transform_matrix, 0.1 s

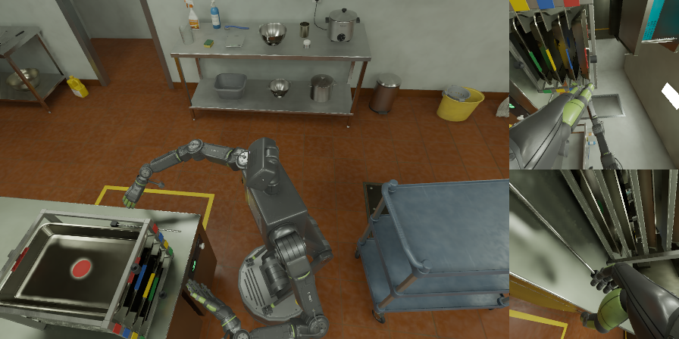R 644 -479 87, 36 -31 -88, 65 76 0, 50, tips 15 14 124, 21 80 126, 4 79 125, -13 80 122, -27 82 109. L 338 193 345, -33 -79 51, -82 51 26, 28, tips 55 -104 75, 27 -143 97, 5 -151 105, -18 -145 97, -40 -124 84. Base. Camera 265 594 1406, -18 -60 -78, -93 35 -5
right matrix: -0.670 0.649 0.362 0.644 0.569 0.761 -0.312 -0.479 -0.478 -0.003 -0.879 0.087; gripper: 0.050; thumb: 0.015 0.014 0.124; index: 0.021 0.080 0.126; middle: 0.004 0.079 0.125; ring: -0.013 0.080 0.122; little: -0.027 0.082 0.109
left matrix: 0.462 -0.822 -0.334 0.338 0.332 0.509 -0.794 0.193 0.822 0.256 0.508 0.345; gripper: 0.028; thumb: 0.055 -0.104 0.075; index: 0.027 -0.143 0.097; middle: 0.005 -0.151 0.105; ring: -0.018 -0.145 0.097; little: -0.040 -0.124 0.084
base: 0.000 0.000 0.000

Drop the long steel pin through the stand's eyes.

right matrix: -0.669 0.648 0.363 0.644 0.567 0.761 -0.314 -0.478 -0.480 -0.004 -0.877 0.088; middle: 0.004 0.080 0.125; little: -0.027 0.081 0.109
left matrix: 0.462 -0.821 -0.334 0.338 0.335 0.511 -0.792 0.195 0.821 0.254 0.511 0.345; middle: 0.005 -0.154 0.101
base: 0.019 -0.042 0.092
